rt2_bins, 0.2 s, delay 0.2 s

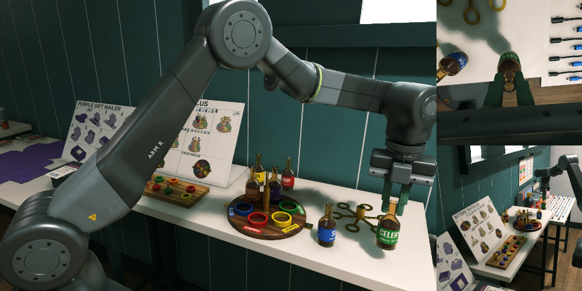R 512 -484 138, 0 0 -100, 0 -100 0, 17. Base. Camera -147 -441 494, 81 47 -35, 49 -87 -2

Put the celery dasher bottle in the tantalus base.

0 142 158 140 128 128 128 255 128 128 128
